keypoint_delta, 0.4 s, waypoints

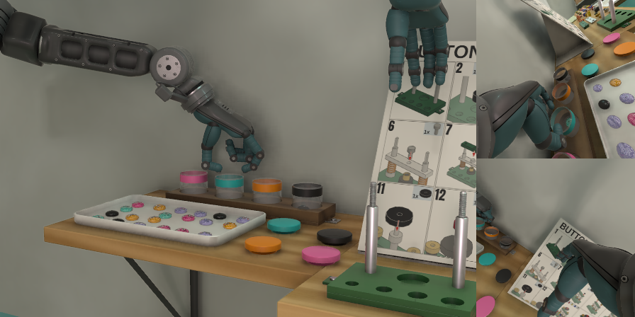R 228 61 958, 0 100 0, 49 0 87, 96, tips 15 -12 123, 21 106 124, 4 106 125, -13 107 122. L -11 251 1263, 3 100 6, -99 2 16, 20, tips 17 -22 107, 17 -72 108, 6 -44 74, -10 -40 65. Camera 312, 0 17 98, 100 0 0

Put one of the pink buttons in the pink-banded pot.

R500500500 L412508434497500485489502496t500500500i500500500m500500500r500500501
